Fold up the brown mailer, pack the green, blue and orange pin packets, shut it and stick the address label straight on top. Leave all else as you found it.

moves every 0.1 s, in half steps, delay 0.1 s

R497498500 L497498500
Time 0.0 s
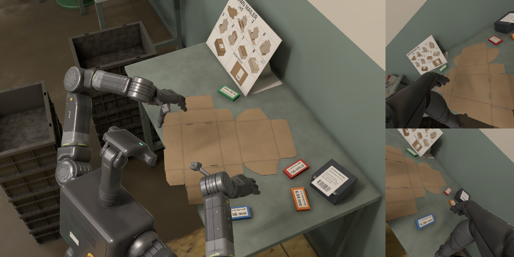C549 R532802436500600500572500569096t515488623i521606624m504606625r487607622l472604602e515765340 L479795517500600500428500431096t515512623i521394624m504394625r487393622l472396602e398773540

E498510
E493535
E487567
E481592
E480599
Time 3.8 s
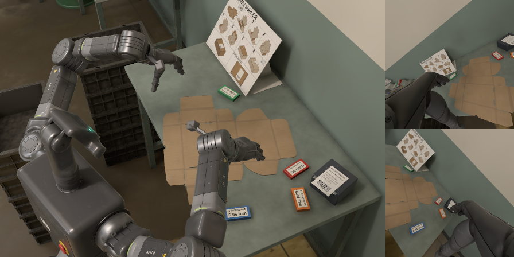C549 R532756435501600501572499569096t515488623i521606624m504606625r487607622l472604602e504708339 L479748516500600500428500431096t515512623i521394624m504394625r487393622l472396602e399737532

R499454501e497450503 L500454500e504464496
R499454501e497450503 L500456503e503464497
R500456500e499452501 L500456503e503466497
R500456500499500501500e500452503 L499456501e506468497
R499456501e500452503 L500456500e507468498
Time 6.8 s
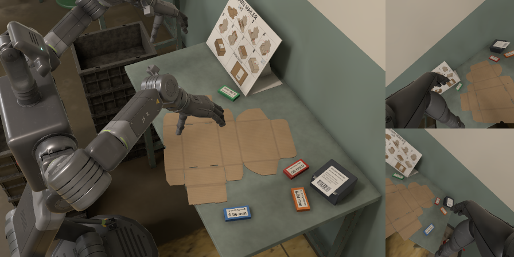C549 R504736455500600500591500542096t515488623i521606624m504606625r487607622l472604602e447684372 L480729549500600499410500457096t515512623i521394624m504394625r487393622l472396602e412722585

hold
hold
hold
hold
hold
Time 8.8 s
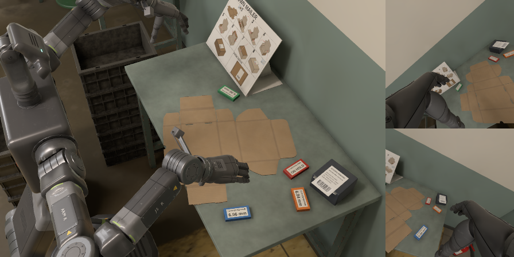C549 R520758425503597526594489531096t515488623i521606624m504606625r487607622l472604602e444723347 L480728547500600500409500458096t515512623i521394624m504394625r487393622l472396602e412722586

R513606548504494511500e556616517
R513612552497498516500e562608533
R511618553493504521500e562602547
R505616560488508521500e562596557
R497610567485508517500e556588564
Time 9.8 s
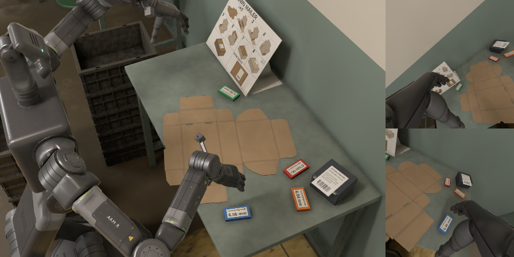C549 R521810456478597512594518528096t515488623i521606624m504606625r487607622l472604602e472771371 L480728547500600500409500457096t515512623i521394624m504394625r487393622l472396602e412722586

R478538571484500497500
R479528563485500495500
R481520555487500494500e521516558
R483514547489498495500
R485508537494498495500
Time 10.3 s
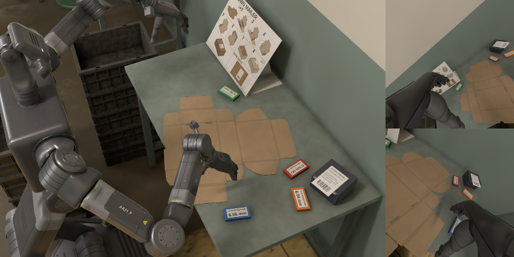C549 R517819472481598499595519526096t515488623i521606624m504606625r487607622l472604602e479780390 L480728548500600500409500457096t515512623i521394624m504394625r487393622l472396602e412722586

R489504528495500496500
R492502516
R495500506498500499500
hold
hold
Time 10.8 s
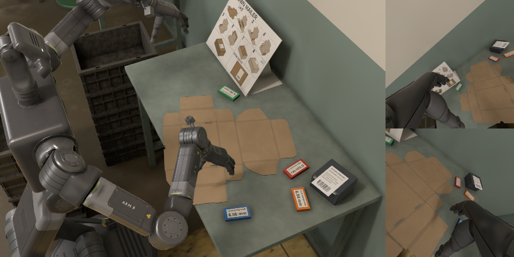C549 R515821477483598495595517525096t515488623i521606624m504606625r487607622l472604602e481781397 L480728548500600500409500458096t515512623i521394624m504394625r487393622l472396602e412722586

hold
hold
R498496499
R496496498
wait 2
R498496499
hold
R498498499t500501501i500499501m500498500r500498500l500499501 L497500501t500499500i500501500m500502500r500502500l500501501
R502508501m500499500r500495500l500497502 L509536513499506502500t500493501i500507501m500507500r500507500l500505503e483506514
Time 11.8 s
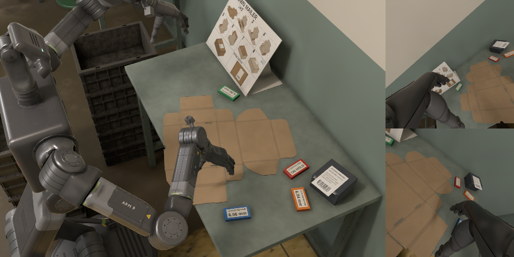C549 R515820477483598495595517525096t515488623i521606624m504606625r487607622l472604602e481781397 L480728548500600500409500457096t515512623i521394624m504394625r487393622l472396602e412722586

R504518502t500511503i500494502m500496501 L523582531500512504500t500489501i500512501m500512500r500512500l500508504e475532526
R505526503t500503501i500497501m500496500l500499501 L530612545499516506500t500492501i500513501m500512500r500512500l500508504e475558530
R507528503l500499501 L534618546498516504500t500494500i500505500m500505500r500505500l501507503e478572527
R508526502e497504501 L534616546498516504500t500495500i500503500m500505500r500504500l500501501e484572521
R506526501 L533616544498518504500t500493501i500502500m500501500l500503501e487576514
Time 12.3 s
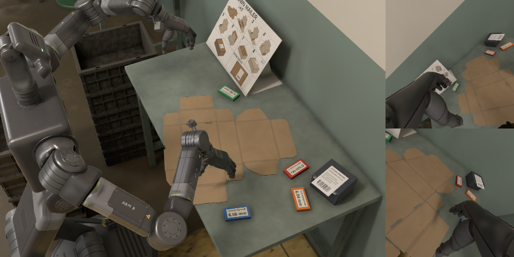C549 R517826478483598495595518525092t515493625i521599626m504601625r488602622l472601604e480783397 L487751556496600499405496468079t515501624i521408626m504406625r488406622l472406607e408731591

R507526499 L533616542500518504500t500498500i500501500r500501500e490572508
R506526501 L533616544500516504500t500495500i500502500m500501500r500501500e489560506
R506524501 L533614544500516504500t500490500i500504500m500503500r500501500l500498499
R502526501 L533618544497516505500t500501500i500500499m500501500
R502520501 L533614542498516504500i500499500
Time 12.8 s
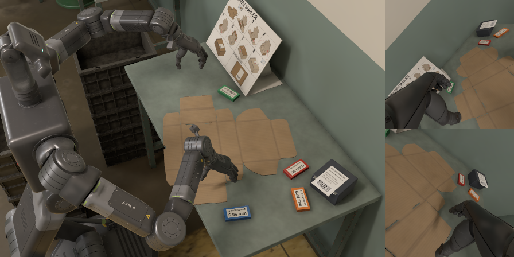C549 R519834478483598495595518525093t515492624i521599626m504601625r488602622l472601604e479785398 L497785569490599499402490484065t515491625i521412625m504410625r488408622l473411609e405751593

R502518501 L534614545500516504500
R501520498 L534616545500516504500
R501520498 L535616543498516504500
R501520498 L533616542498516504500
R500518500 L535614543500516504500e545536455
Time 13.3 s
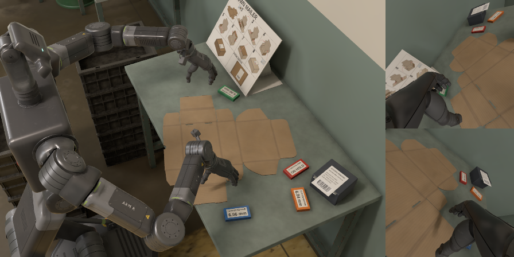C549 R519838478483598495595518525093t515492624i521599626m504601625r488602622l472601604e478786398 L505812579485599500401485497073t515497625i521409625m504409625r488409622l473411609e409761589

R500520500 L532610539501516503500
R500518500 L531604534502514501500
R500518500 L521602521500508500500
R501518498 L516592508
R499514497 L507564499
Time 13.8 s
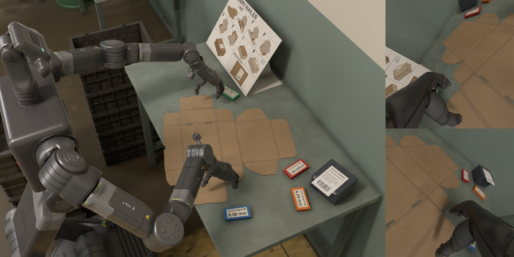C549 R520844478483598495595518525093t515492624i521599626m504601625r488602622l472601604e477788399 L512840588482598501402482508073t515497625i521409625m504409625r488409622l473411609e422770574

R498506499 L502526496
hold
hold
hold
hold
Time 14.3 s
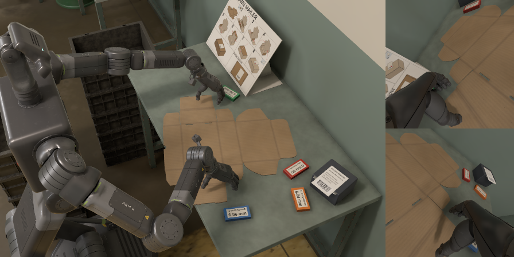C549 R520845478483598495595517525093t515492624i521599626m504601625r488602622l472601604e477789399 L512846588483599501402483508073t515497625i521409625m504409625r488409622l473411609e427772567

hold
L497494497
L495494496
hold
L496496498
hold
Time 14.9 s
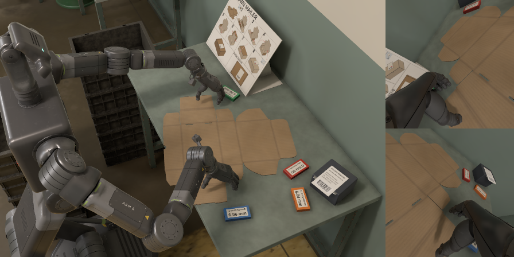C549 R520845478483598496595517525093t515492624i521599626m504601625r488602622l472601604e477789399 L512846587483599501402483508073t515497625i521409625m504409625r488409622l473411609e426773568

hold
R499498502 L498498495506486501500
R499498502500498500500 L499498488513474501500
R498498504 L496500485514466502500
R498500504 L499498484513468500500
L501498489509480500500
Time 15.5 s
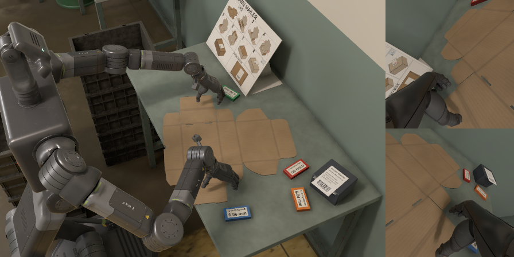C549 R520846479483598495595518526093t515492624i521599626m504601625r488602622l472601604e477789400 L513846586481598505402482492073t515497625i521409625m504409625r488409622l473411609e423773571

R500498500
hold
hold
L496496498
hold
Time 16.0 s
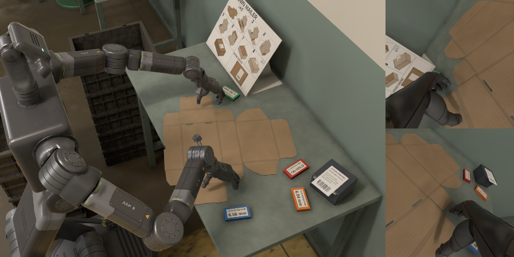C549 R521846479483598495595518526093t515492624i521599626m504601625r488602622l472601604e477789400 L513846585481598507403482483073t515497625i521409625m504409625r488409622l473411609e423773571

hold
R498500499 L497500501
R498506499 L497506501500498500500
R497510501 L498510499
R497510501 L496510498
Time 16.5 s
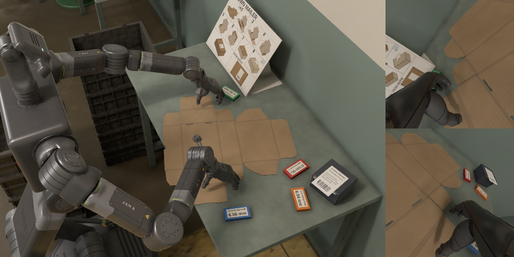C549 R520847479483598495595518526093t515492624i521599626m504601625r488602622l472601604e477790400 L513847585481598507403482482073t515497625i521409625m504409625r488409622l473411609e423774571

R497508501 L496508498
R498510499 L498510499
R498510499 L498510499
R498510499 L498510499
R497510501 L497510501
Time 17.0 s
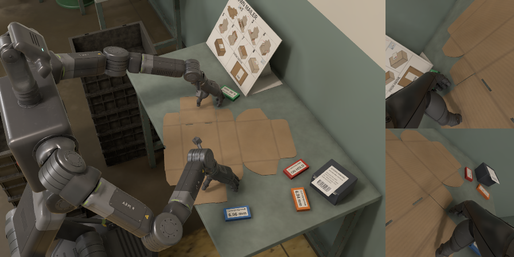C549 R521850479483599495595517526092t515492624i521599626m504601625r488602622l472601604e476791401 L513850585481598507403482482073t515497625i521410625m504409625r488409622l473411609e424775569

R496496498 L496496498
R496496498
Li500499500
hold
hold
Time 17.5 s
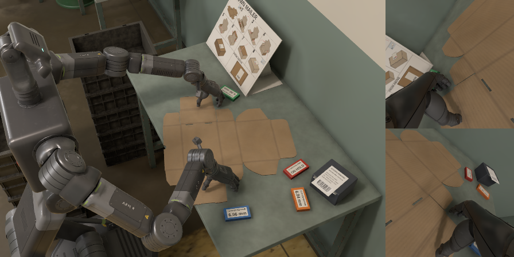C549 R521850479483598495595517526093t515492624i521599626m504601625r488602622l472601604e476791400 L513850584481598507403482482073t515497625i521410625m504409625r488409622l473411609e424775569

hold
R486500502 L488498497
R474502503 L476502491501500498500
R469502501500496500500 L457502484501496498500
R473502496500492500500 L442500478500492500500i500501500
R480502491500488500500i500504499 L438500478499490502500
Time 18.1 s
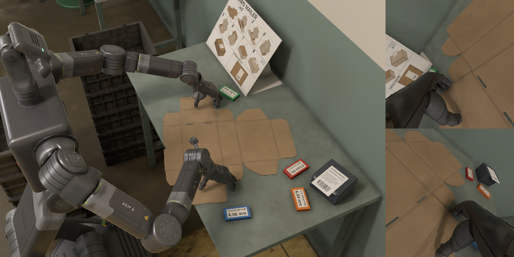C549 R517850479484599495595517527093t515492624i521599626m504602625r488602622l472601604e475791400 L509850583482598508403483481074t515497625i521408625m504409625r488409622l473411609e419776574

R485502489499488502500i500505498 L444500478497488501500
R488500488499488502500i501504498m500498501 L448502478497488501500i501501500m500501500
R490502489499488502500 L450502479499488502500i501502500
R491502487499488502500i501504498 L448502478499488502500e466500522
R491502487499488502500i501505497 L448502480499488502500
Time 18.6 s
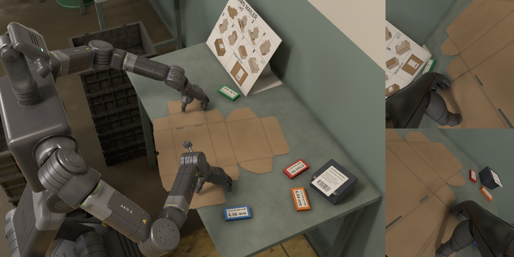C549 R514850477485599494592516536094t515492624i520600626m504602625r488602622l472601604e474790395 L495850578482598506406484472074t515497625i520409625m504409625r488409622l473411609e406778583

R488502488501488503500i501506497 L446502479499488502500i501502501
R488502488501488503500i501506497m500497500 L448502478499490502500
R488502488499488502500i501507496 L448502478499490502500
R487502490499488502500i501507496 L448502478498488504500i501502500
R489502490499488502500i501508496 L447502476498488504500
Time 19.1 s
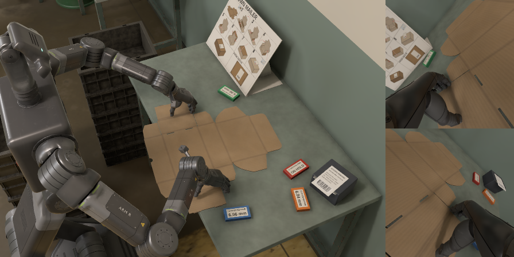C549 R512850474485599492587517546095t515492624i521603625m504601625r488602622l472601604e474789391 L483850573482598504409485462073t515497625i521409626m504409625r488409622l473411609e397778588

R489502490499488502500i501507496 L449502476499488502500
R486502491499488502500i501507496 L447502476499488502500
R486496491499488502500i501507496 L450498479499490502500e478498510
R498472490i501506496 L470474493499494502500i500502500
R507450494500492500500i500498500 L489450499500500500500
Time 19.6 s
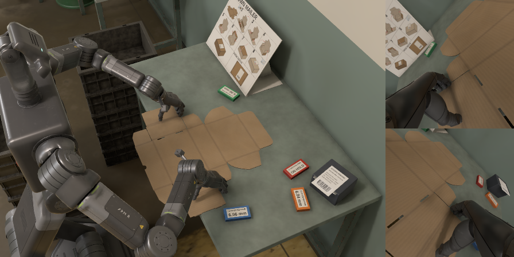C549 R509850472486599491582517554096t515492624i522608623m504601625r488602622l472601604e473788388 L471850567481598501413484453073t515497625i522409625m504409625r488409622l473411609e389779590

R501456507503478499500i499493502m500501500 L491452467499514484500i499500500
R482480520505458498500i499493502 L474476422498528466500i499499500
R471496529508446497500 L460490396499536455500
R470498532510444498500m500501500e509486500 L456490387498540453500i500499500
R473500534510444498500i500503499 L456490387496540452500
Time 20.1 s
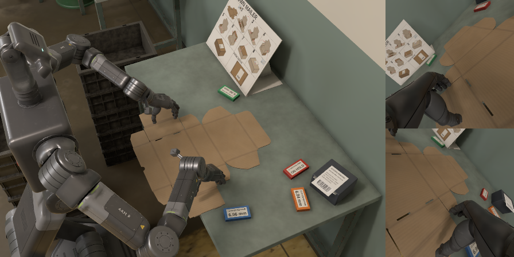C549 R508843475490599490566514574092t515492624i521598627m504601625r488602622l472601604e475784386 L466842555501600503406501467073t515497625i521410625m504409625r488409622l473411609e380779593

R477500536508444497500 L457492389496540452500
R476500542508444497500 L452494390496540452500e438536482
R478500543510444498500 L449496391496540452500e440538477
R477500545510444498500 L449502392496538452500e440544468
R479500545508444497500 L449508397493536453500e439548461
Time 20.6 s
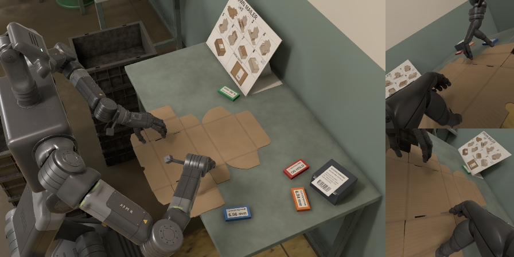C549 R502843485495600494522507597092t515492624i521597627m504601625r488602622l472601604e478782390 L457840527541591493409541499073t515497625i521409625m504409625r488409622l473411609e365788589

R479500545508448497500 L451520407489534457500e445546457
R481500542508452497500 L456534418487530465500e468540461
R484510539507458499500 L468548437488524474500e493532468
R488532532505468498500 L492556470492514488500e509528476
R492542523503478499500 L509552495
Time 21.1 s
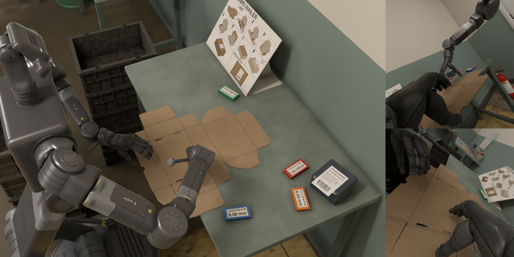C549 R497844496499600500479500598092t515492624i521597627m504601625r488602622l472601604e481783401 L447845505565571473430570516073t515497625i521409625m504409625r488409622l473411609e355798580

R495528511
L504506502
L500500500500500500500
hold
hold
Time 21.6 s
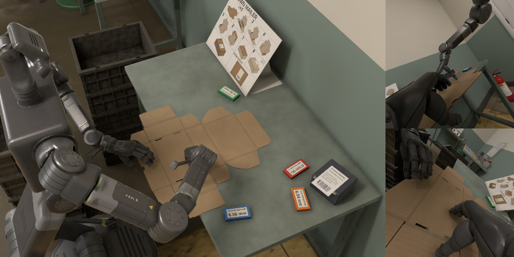C549 R496850499499600501469499595092t515492624i521597627m504601625r488602622l472601604e481786406 L448852504565570470431571517073t515497625i521409625m504409625r488409622l473411609e357801578

L500498500
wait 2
R500500500 L501500503
hold
R500500500500498500500
hold
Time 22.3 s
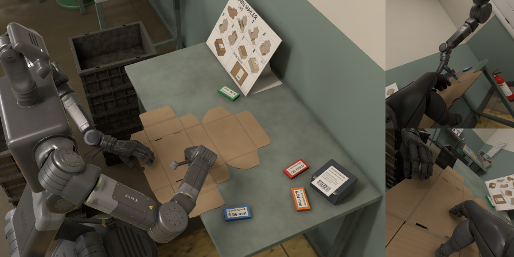C549 R496850499499600501469499595092t515492624i521597627m504601625r488602622l472601604e481786406 L448852504565570470432571517073t515497625i521409625m504409625r488409622l473411609e357801578

hold
R500504500 L526498510
R500512500 L548496520
R498518499 L543496518500498500500
R498518499501500498500i501506498 L516496508
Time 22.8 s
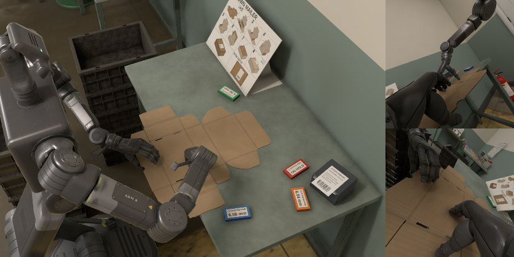C549 R496851500499600501469499595092t515492624i521597627m504601625r488602622l472601604e480787407 L454852507565570470431571517074t516498625i521409625m504409625r488409622l473411609e359801578

Ri501507497 L504478502501494503500t499498500
R497516497i501508497 L505458503501486507500
Rt500502501i501508497 L514446504502476514500t498496500
Ri500507497 L520444509502468519500e512502497
Ri500507497m501501501 L527446513502466525500t498494500
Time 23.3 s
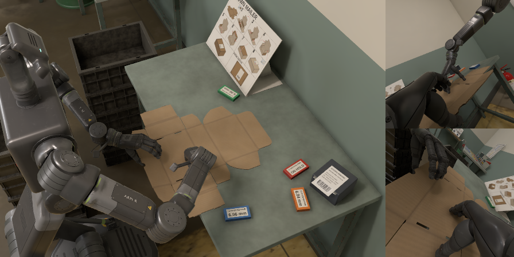C549 R496852500501600503469498595095t515491624i521601626m503600625r488602622l472601604e480788406 L456844508563575479425566508077t516501624i521409625m504409625r488409622l473411609e358801578

Ri500506497 L536452517502466529500t498493501
Rt501503500i500502498m501502501 L545460523499466530500t499493501
Rt500504501i500499500 L552466526497468530500t500493501
Ri500499500m501502502 L557480529498470528500t501492501
Rt500504501 L562490533497474525500e575502486
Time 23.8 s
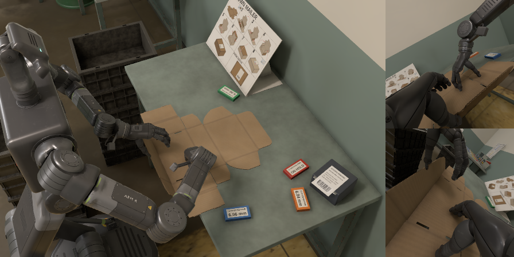C549 R496852500501600503469498595094t515491624i521600626m504601625r488602622l472601604e480787406 L465835514547588494412545484075t514500624i521409625m504409625r488409622l473411609e369803576

Rt500504501 L562504533496480522500
Ri500504498 L560516532495486520500t501491501
Ri500505498 L555528528496490518500t501491500
Ri500504499 L547536526495494515500t501491500
L537536519497496512500
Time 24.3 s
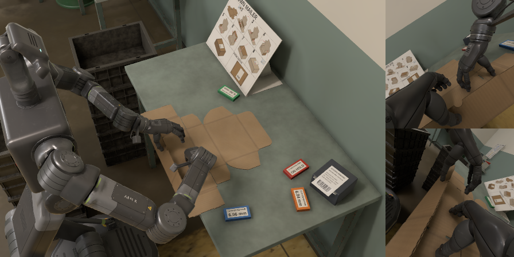C549 R496851500501600503469497595093t515492624i521598627m504601626r488602622l472601604e480787406 L477839521530595495408527471071t515496624i521409625m504409625r488409622l473410609e384803573

Ri500503499 L526530514499498506500
Rt500504501m501502500 L514518509499500502500t500496500
L502512505t500494501
L484490497504500491500t500494501e484502506
L461468484507502481500e468504507
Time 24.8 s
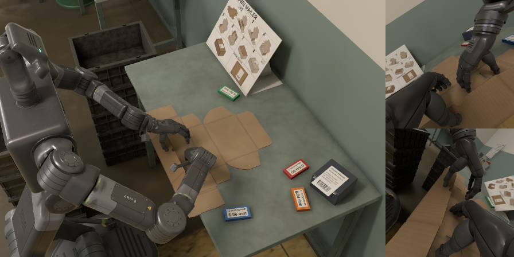C549 R496851500501600503469498595094t515492624i521601625m504602625r488602622l472601604e480787406 L480842522525597493407522470071t516496624i521409625m504409625r488409622l473410609e388802573

L438460471508508473500
L427466466507514470500t500498500
Rt499504501 L450480475505512480500t500499500
Rm501501501 L479490488t500501500
hold
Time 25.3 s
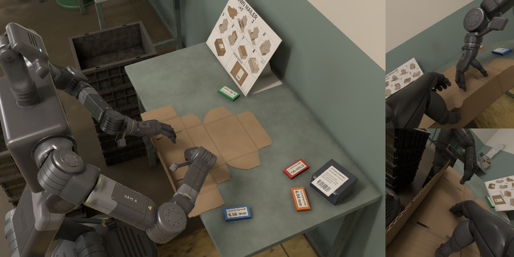C549 R496852500501600503469498595094t515492624i521601625m504601625r488602622l472601604e480787406 L468834516542591496411540478069t515493625i521409625m504409625r488409622l473410609e376804575

L502500501t500502500
Lt500502500
hold
Rt499504501 Lt500502500
L501502503
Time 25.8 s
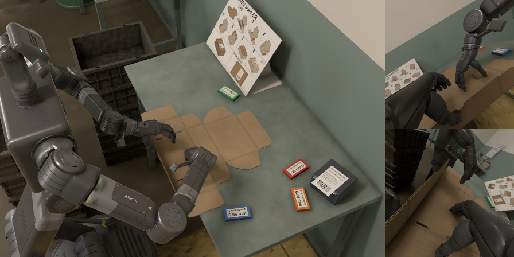C549 R496852500501600503469498595094t515492624i521601625m504601625r488602622l472601604e480787406 L468834516542591496411540478072t515496625i521409625m504409625r488409622l473410609e376804575

hold
Lt499500500
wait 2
R507482485493508510500t499506500i500495500m500494500r500495500l500498501 L495462496504508515500
R518450471489520519500t500511500i500489500m500489500r500489500l501494503 L493434490510518531500e567458527
R533438452488534530500t501509500i500489500r500488500l501493503 L521446492511528538500e588446528
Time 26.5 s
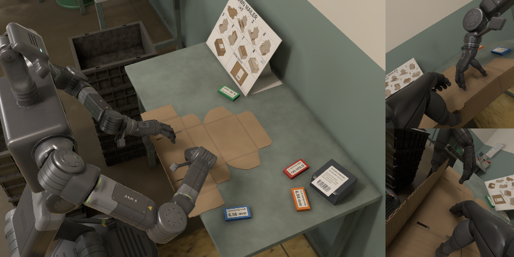C549 R496851499498600501471499596091t514495625i521600626m505601626r488601622l472600604e480787406 L468833516539592496409537480073t515498625i521409625m504409625r488409622l473410609e377803575

R536452433487542538500t500509500i500490500m500488500r500488500l501493503 L554484498511534538500e592446516
R538464423484548543500t500510500i500489500m500488500r500488500l500491503 L573506505510534536500t501500500e591448507
R538462423483548545500t500510500i500489500m500488500r500488500l500490502 L568512505509532533500
R537468434485548546500t500509500i500490500m500490500r500494500l500486501 L538540504505524522500
R535474448490548546500t500508500i500495500m500495500r500495500 L503572503502518510500
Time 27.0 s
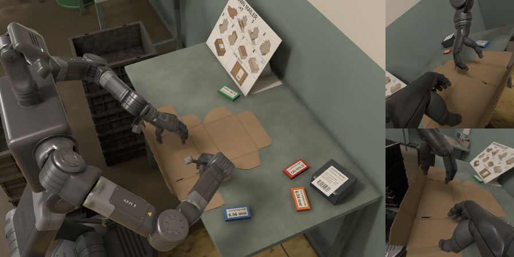C549 R504839483465594496506507600056t515511625i521582626m504581625r488581622l473587609e482780396 L479828516507600499401507508073t515497625i521409625m504409625r488409622l473410609e400790579

R533484471496546547500t500502500i500496500m500497500r500497500l500497500 L479594501500514504500
R532492493500546548500t500502500l500499500 L479594503499512502500
R531498504501546549500t500504499i500496499m500498500 L486570502
R533500504501548549500t501514497i500492498m500495499e502508523 L495546502500502500500
R533498504502546547500t500501500i501500500m499500500 L498530499
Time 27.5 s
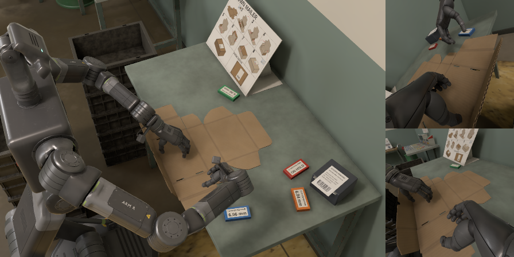C549 R512834476431571515540521589043t515517625i521575626m504575625r488576622l473578609e481781396 L477849517501600500402501520073t515497625i521409625m504409625r488409622l473410609e397794577

R533496504502546547500m500501500 L496526498
R531496505502546547500i500505501 L495520502t500499500
R531496505502548547500i500502500 L493520501t500497500
R532496508502548547500 Lm500498501
R532496508501548549500 Lt500496500m500497501
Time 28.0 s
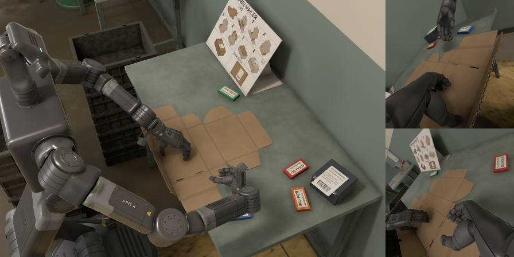C549 R520833479420537548560541568042t515519625i521575625m504575625r488576622l473578609e481783400 L478851516501600500402501520074t515500624i521409625m504411624r488409622l473410609e396795576

R533496509501548549500
R533496509502548547500 L492520503501500498500t501495501
R533492509504546548500 L488516501507500485500m501496502
R532492508504546548500e491504481 L487512500513500473500t501494501e464524497
R533492511501548549500 L486512498514500465500e455530492
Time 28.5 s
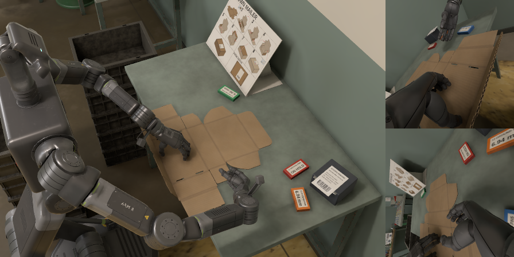C549 R529830482438505578560567544042t515518625i521575625m504575625r488576622l473578609e478787399 L478851516505600501402504520074t515499624i521409625m504411625r488409622l473409609e395796576

R533494513500544547500 L487512499514500465500
R545502523501530531500 L489514499512500470500t501494501m500496501
R556512535502516514500 L493514501510500474500
R560514541500506504500 L496512500507500479500m501498500
R543510531 L497512503507500485500t502495500
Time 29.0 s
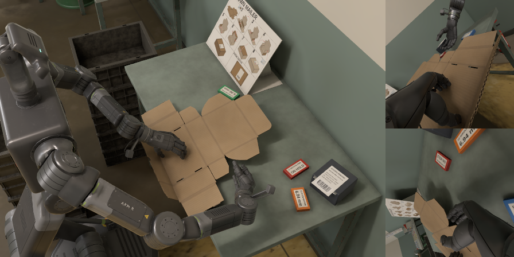C549 R541830487466487593547583529042t515518625i521575625m504575625r488576622l473578609e479787403 L476851516531594513406528522073t514497625i521409625m504408626r488409622l473409609e385802573

R519504516 Lt502497500i500501500m501499499
Lt501493500i500504500m500501499
Lm500503500
Lt501495500i500502500
R497500507 L503510503t501497500i500499500
